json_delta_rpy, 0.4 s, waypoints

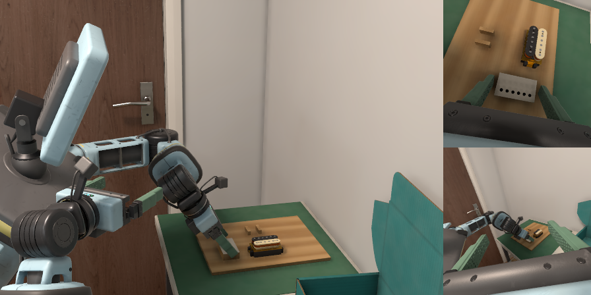R 386 -140 1132, 38 92 -7, 93 -38 3, 110. L 548 198 840, 56 17 -81, 30 -96 1, 83. Camera 599 -1050 1552, -5 94 -35, 100 6 1

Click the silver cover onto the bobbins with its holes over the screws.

{"left": {"position": {"x": 0.1, "y": -0.1, "z": -8.1}, "rotation": {"roll": 0.3, "pitch": 0.6, "yaw": 0.0}}}
